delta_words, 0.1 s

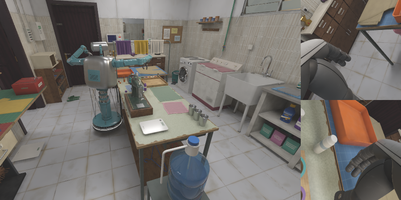R -79 601 2288, 11 98 14, -84 2 54, 40, tips 15 19 124, 21 74 125, 4 75 125. L -984 481 2374, 0 100 0, -27 0 -96, 96, tips 15 12 123, 21 -106 124, 4 -106 125. Base. Camera 1576, 0 46 89, 100 -1 0

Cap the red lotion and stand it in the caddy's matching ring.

R left 38 up 1 near 10 tipnear 2 ccw 9 tipleft 2 open 1t500500500i500500500m500500500 L right 0
